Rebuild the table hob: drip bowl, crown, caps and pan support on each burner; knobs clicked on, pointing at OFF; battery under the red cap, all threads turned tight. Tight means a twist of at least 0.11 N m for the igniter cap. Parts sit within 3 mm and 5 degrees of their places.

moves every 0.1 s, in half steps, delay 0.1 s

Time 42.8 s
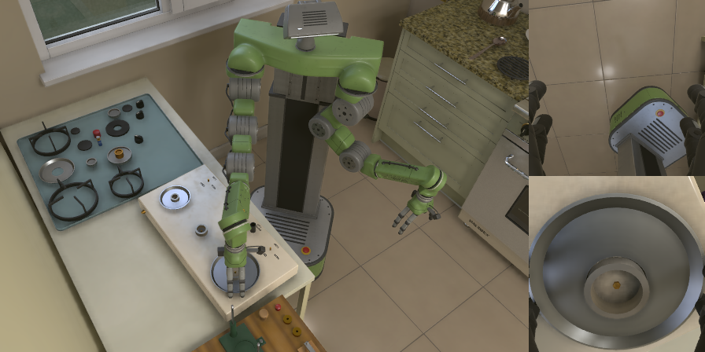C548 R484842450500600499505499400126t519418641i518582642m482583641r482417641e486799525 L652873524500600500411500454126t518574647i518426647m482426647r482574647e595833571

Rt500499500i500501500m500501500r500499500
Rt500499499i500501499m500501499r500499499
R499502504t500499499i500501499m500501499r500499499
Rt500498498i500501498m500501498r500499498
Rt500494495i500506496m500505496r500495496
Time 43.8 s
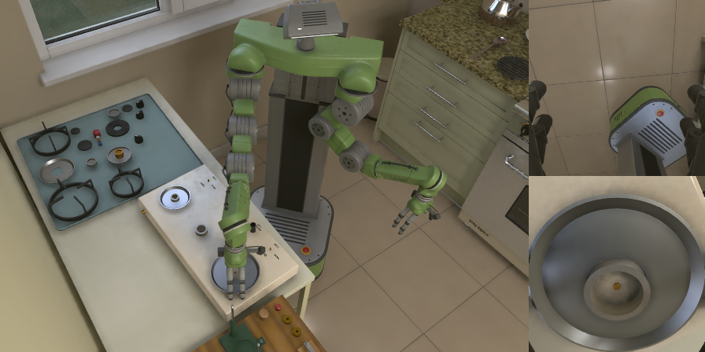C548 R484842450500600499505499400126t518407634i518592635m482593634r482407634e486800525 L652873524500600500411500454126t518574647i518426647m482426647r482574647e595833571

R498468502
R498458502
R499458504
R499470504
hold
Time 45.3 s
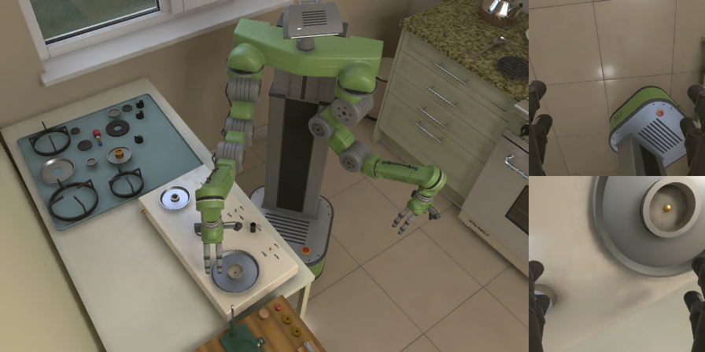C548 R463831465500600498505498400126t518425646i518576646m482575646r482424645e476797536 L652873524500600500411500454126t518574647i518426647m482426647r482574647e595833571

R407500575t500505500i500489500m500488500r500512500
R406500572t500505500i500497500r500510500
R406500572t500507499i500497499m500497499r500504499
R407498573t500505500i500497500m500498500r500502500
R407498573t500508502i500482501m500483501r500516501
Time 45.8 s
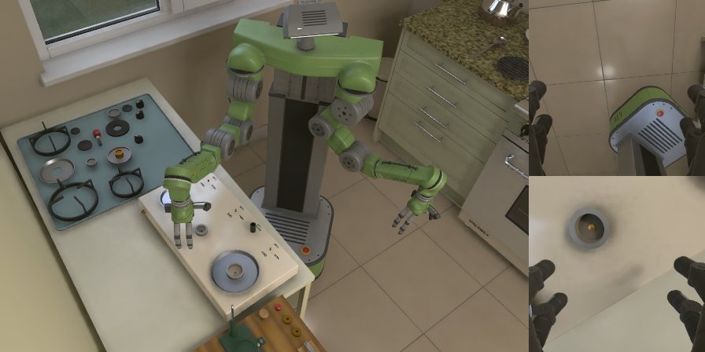C548 R439831484500600499505499400110t518436647i518561647m482560647r482441647e466797551 L652873524500600500411500454126t518574647i518426647m482426647r482574647e595833571

R407500573t500501500i500499500m500499500r500501500
R407500573502500500500t500503500i500497500m500497500r500504500
R409500573t500500499i500507499m500508499r500493499
R409500573
R413500576
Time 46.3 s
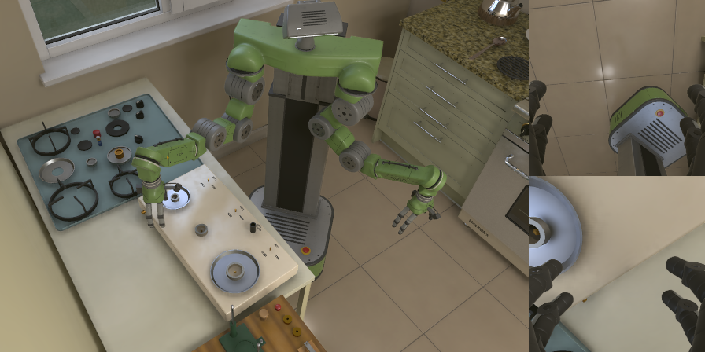C548 R414831503500600499505499400097t518441647i518555647m482554647r482446647e457796561 L652873524500600500411500454126t518574647i518426647m482426647r482574647e595833571

R415498578
R420498581
R424500584i500501500
R431502591
R438504596
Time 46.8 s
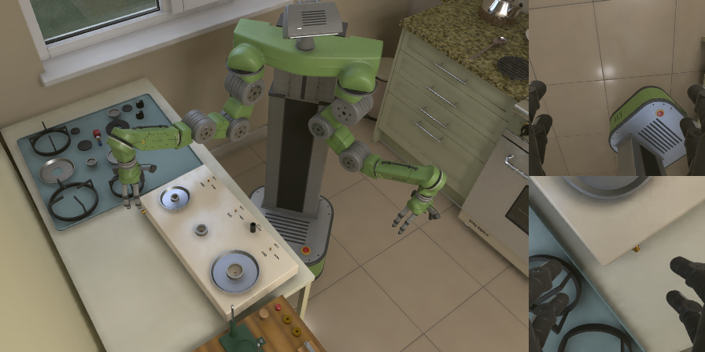C548 R392831524500600499505499400101t518441647i518558647m482558647r482442647e447795570 L652873524500600500411500454126t518574647i518426647m482426647r482574647e595833571

R445504600
R450504605
R454504606502500500500
R458506606
R460504607e482510541
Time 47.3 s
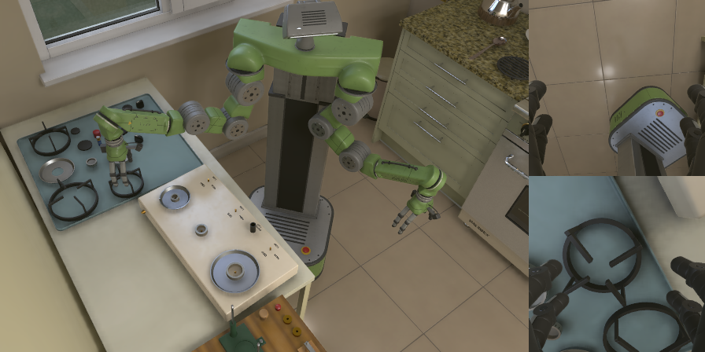C548 R377832550500600499505499400101t518441647i518559647m482558647r482442647e442796582 L652873524500600500411500454126t518574647i518426647m482426647r482574647e595833571

R462504609e482510541
R462504609e482502541
R463502605e478498541
R466502596
R474502579
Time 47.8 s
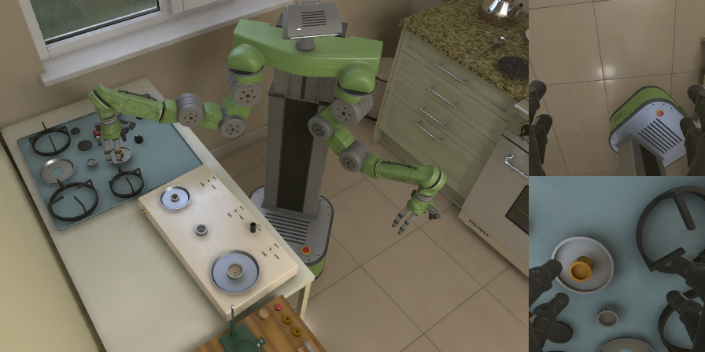C548 R366834579500600500505500400101t518441647i518559647m482558647r482442647e437797594 L652873524500600500411500454126t518574647i518426647m482426647r482574647e595833571

R485500548
hold
R502498500
hold
hold
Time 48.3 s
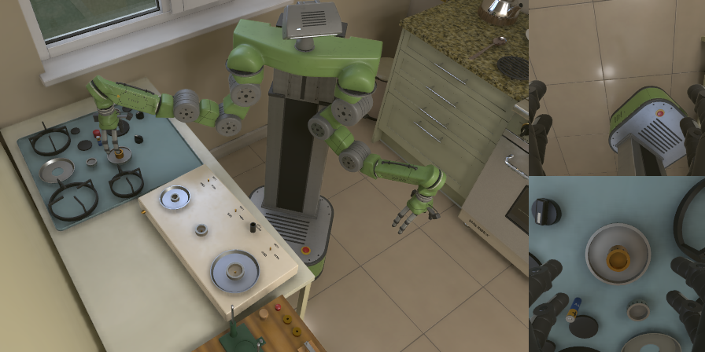C548 R362834590500600500505500400101t518441647i518559647m482558647r482442647e434796598 L652873524500600500411500454126t518574647i518426647m482426647r482574647e595833571

hold
R502498500
R504498499
hold
hold
hold
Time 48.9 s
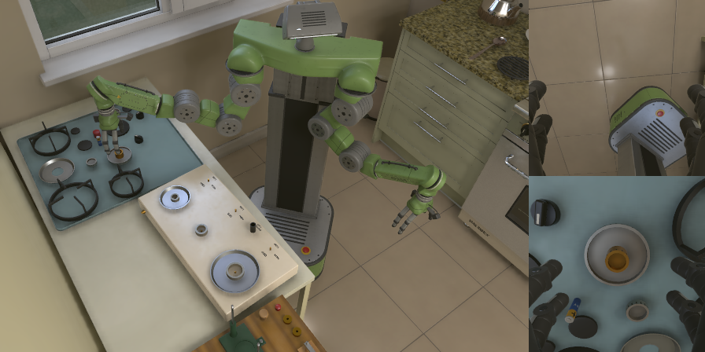C548 R362834589500600500505500400101t518441647i518559647m482558647r482442647e435797598 L652873524500600500411500454126t518574647i518426647m482426647r482574647e595833571

R502528500
R502558500
R502574502
R502572502e510544502
R502558502
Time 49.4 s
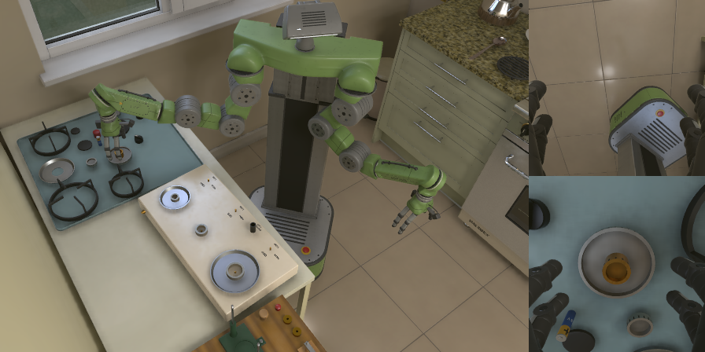C548 R362844589500600500505500400101t518441647i518559647m482559647r482442647e435805598 L652873524500600500411500454126t518574647i518426647m482426647r482574647e595833571

R502540500
R502520500
hold
hold
Rt500503500i500498500m500497500r500503500
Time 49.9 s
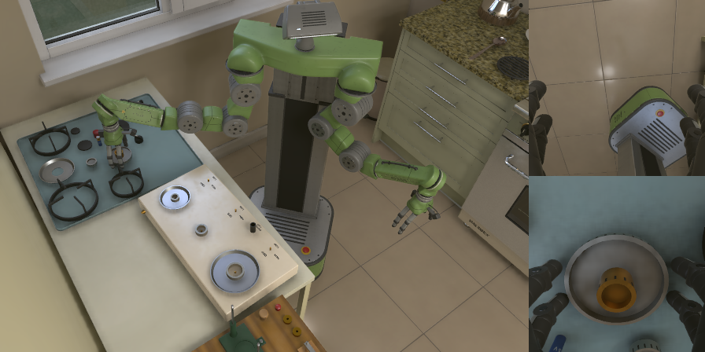C548 R363854589500600500505500400101t518441647i518559647m482559647r482442647e437810598 L652873524500600500411500454126t518574647i518426647m482426647r482574647e595833571

Rt500509500i500492500m500491500r500509500
Rt500512500i500489500m500488500r500512500
R502498502t500501500i500499500m500498500r500502500
Rt500501500i500495501m500494501r500506501
Rt500506501i500487501m500487501r500513501
Rt500510500i500483500m500482500r500517500
Rm500484500r500517500
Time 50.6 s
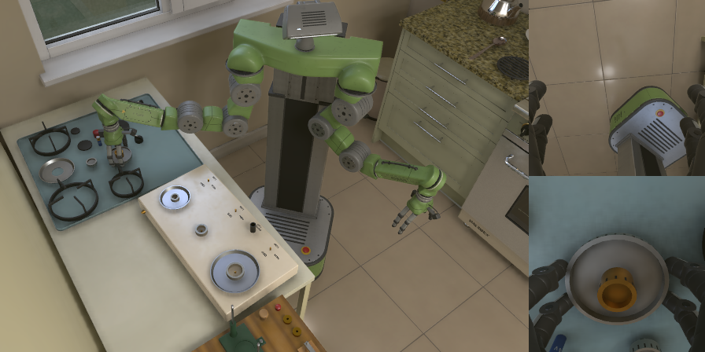C548 R363854589500600500505500400087t518448647i518551647m482551647r482449647e437810598 L652873524500600500411500454126t518574647i518426647m482426647r482574647e595833571

hold
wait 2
R502478500
R502454498
R504424489
R509410473
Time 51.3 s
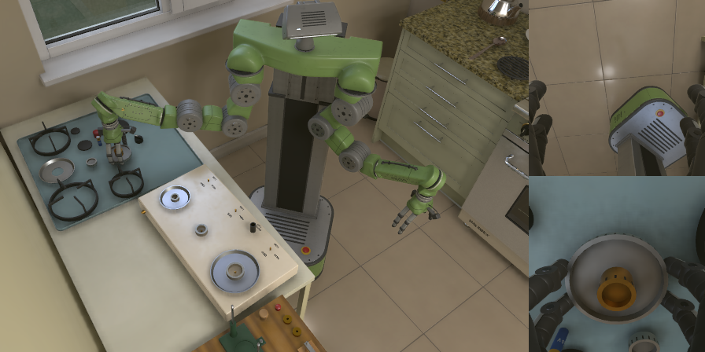C548 R363850589500600500505500400085t519450647i518550647m482550647r482450647e436807598 L652873524500600500411500454126t518574647i518426647m482426647r482574647e595833571

R518414446
R526434423
R530462404
R531482396
R534492392
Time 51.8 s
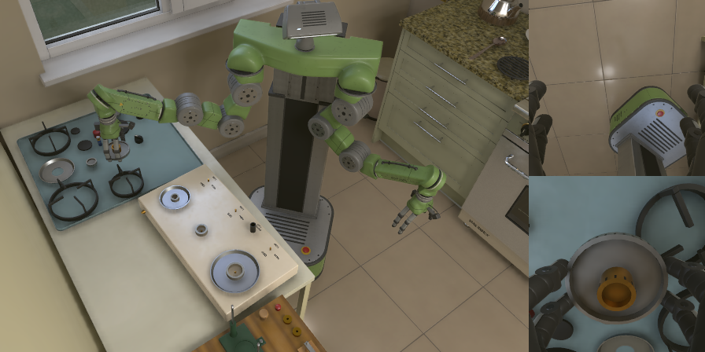C548 R367832573500600500505500400085t519450647i518550647m482550647r482450647e438795591 L652873524500600500411500454126t518574647i518426647m482426647r482574647e595833571

R537494395
R539494395
R543492396
R547492397
R552494402
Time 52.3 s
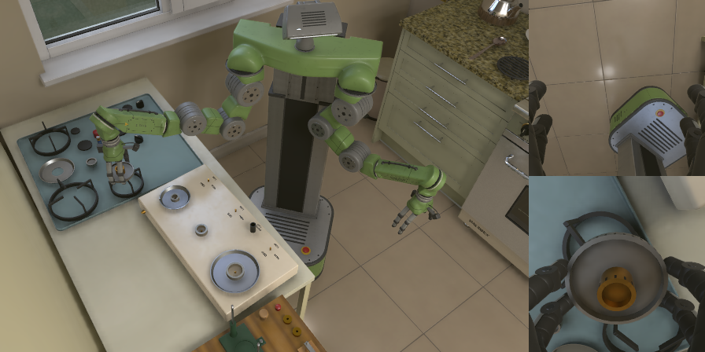C548 R377831544500600501505501400085t519450647i518550647m482550647r482450647e440795578 L652873524500600500411500454126t518574647i518426647m482426647r482574647e595833571

R558492403
R562492408
R569492411
R576494418
R581494423
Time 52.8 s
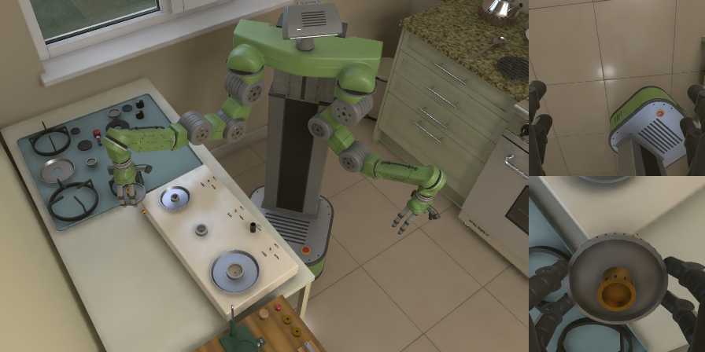C548 R392830518500600501505501400085t519450647i518550647m482550647r482450647e446795566 L652873524500600500411501454126t518574647i518426647m482426647r482574647e595833571

R586494428
R590494431
R591494433
R593494436
R593496438
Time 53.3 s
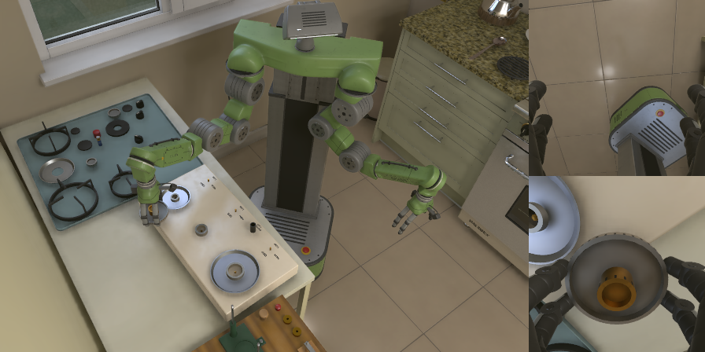C548 R415829498500600500505500400085t519450647i518550647m482550647r482450647e456794557 L652873524500600500411500454126t518574647i518426647m482426647r482574647e595833571

R593496436
R591494435
R593496436
R593496438
R593498438e538492456
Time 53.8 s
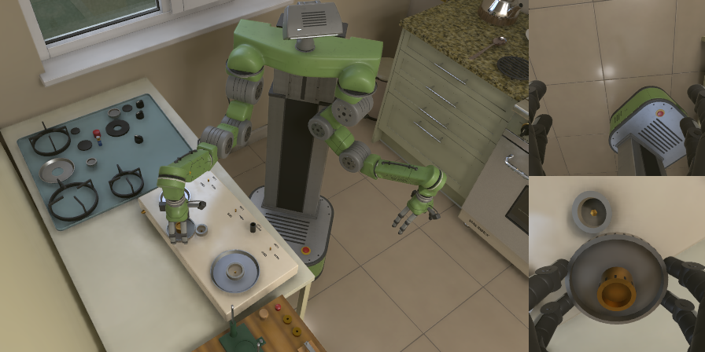C548 R440828480500600501505501400085t519450647i518550647m482550647r482450647e466793547 L652873524500600500411500454126t518574647i518426647m482426647r482574647e595833571

R593496438e538486456
R591498437e539488454
R591498437e539484452
R591496435
R589496437
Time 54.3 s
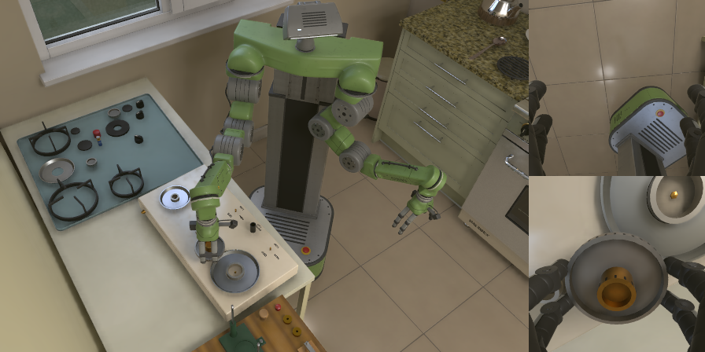C548 R465829463500600501505501400085t519450647i518550647m482550647r482450647e477790535 L652873524500600500411500454126t518574647i518426647m482426647r482574647e595833571

R579504445
R563510457
R533506476
R507500493
hold
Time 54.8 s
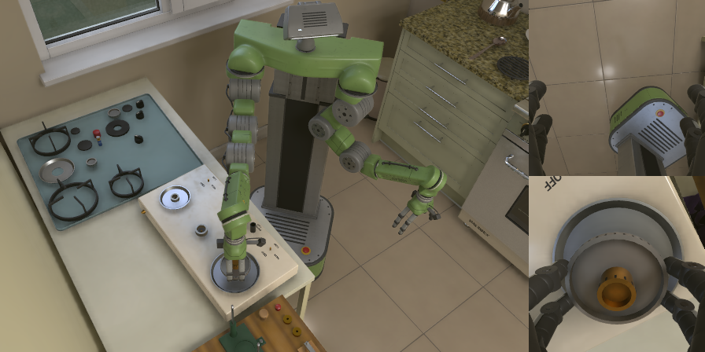C548 R484830449500600501505501400085t519450647i518550647m482550647r482450647e486786524 L652873524500600500411500454126t518574647i518426647m482426647r482574647e595833571

hold
hold
R499498504
R499504504
R497514506
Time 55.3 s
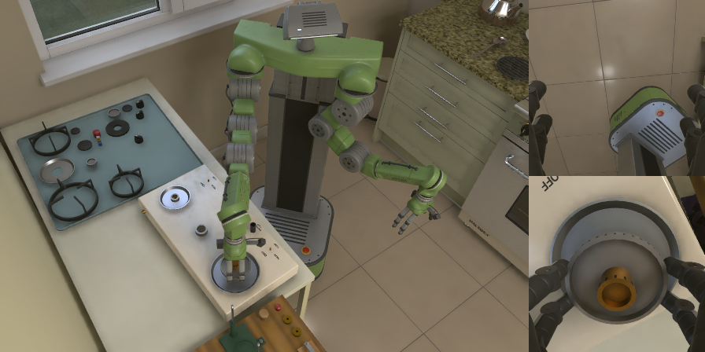C548 R484830449500600500505500400085t519450647i518550647m482550647r482450647e486787524 L652873524500600500411500454126t518574647i518426647m482426647r482574647e595833571

R497520506
R497516504
R500512502
R500514502
R499512504
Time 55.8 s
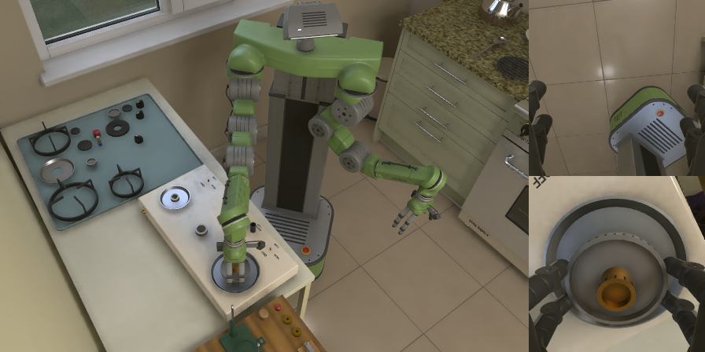C548 R483835449500600500505500400084t519449647i518550647m482549647r482450647e486791525 L652873524500600500411500454126t518574647i518426647m482426647r482574647e595833571

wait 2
R499500504t500506500i501490500m501489500r501513500
Rt500502500i500496500m500496500r500504500
Rt500499500i500501500m500501500r500499500
Rt500499500i500501500m500501500r500499500
Rt500498500i500502500m500502500r500498500
Rt500498500i500502500m500502500r500498500
Rt500494500i500506500m500506500r500494500
Rt500494500i500506500m500507500r500494500
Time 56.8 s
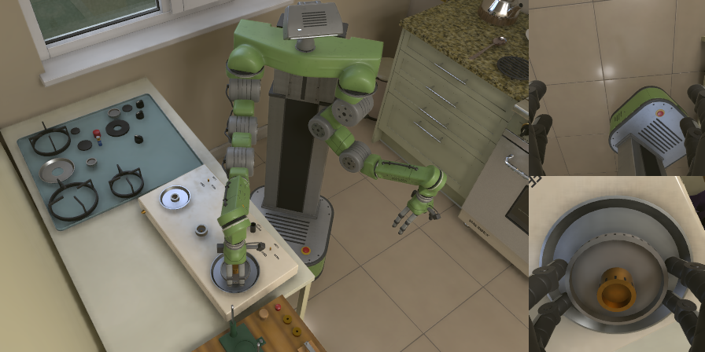C548 R483837450500600500505500400090t519447647i518553647m482552647r482447647e486792525 L652873524500600500411500454126t518574647i518426647m482426647r482574647e595833571

Rm500505500r500496500
hold
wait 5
R497498504
R497498506
hold
